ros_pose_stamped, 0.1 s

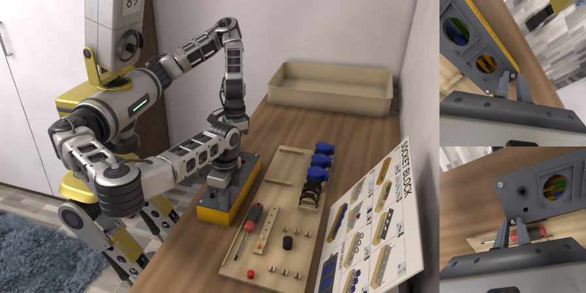R 413 -119 72, 0 0 -100, 9 100 0, 16. L 350 162 73, 0 0 -100, -64 77 0, 16. Base. Camera 675 -836 707, -31 80 -51, 94 34 -4
right_pose: {position: {x: 0.4127, y: -0.1189, z: 0.0723}, orientation: {x: 0.046, y: 0.999, z: 0.001, w: 0.001}}
right_gripper: {position: 0.0164}
left_pose: {position: {x: 0.3503, y: 0.1617, z: 0.0726}, orientation: {x: -0.338, y: 0.941, z: -0.002, w: 0.000}}
left_gripper: {position: 0.0161}
base: {forward: 0.0000, left: 0.0000, turn_left: 0.000}

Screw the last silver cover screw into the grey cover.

right_pose: {position: {x: 0.4127, y: -0.1189, z: 0.0713}, orientation: {x: -0.189, y: 0.982, z: 0.002, w: 0.001}}
left_pose: {position: {x: 0.3503, y: 0.1617, z: 0.0716}, orientation: {x: -0.552, y: 0.834, z: -0.002, w: 0.001}}
base: {forward: -0.0001, left: 0.0000, turn_left: 0.000}
